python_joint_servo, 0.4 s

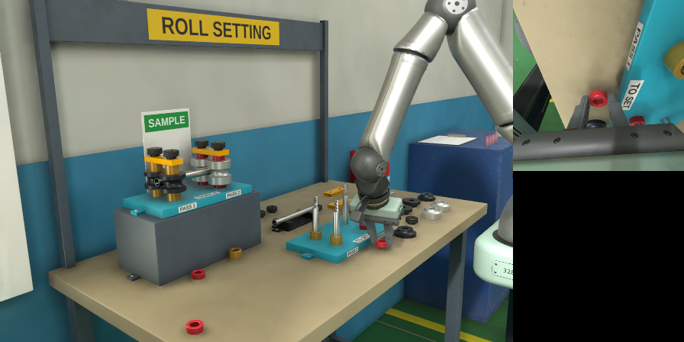R joints 71 25 19 134 -45 45 -21, 158 -300 876, -42 -6 -91, 14 -99 0, 28. Torso joints 518. Base. Camera 1135 193 1272, -72 -66 -20, -67 74 -3
arm.servo_j([1.240, 0.443, 0.340, 2.347, -0.783, 0.780, -0.373])
arm.gripper.move(0.028)
torso.move(0.518)
base.move(0.000, 0.000, 0.000)

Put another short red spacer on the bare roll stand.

arm.servo_j([1.345, 0.245, 0.369, 2.242, -0.570, 0.980, -0.660])
arm.gripper.move(0.000)
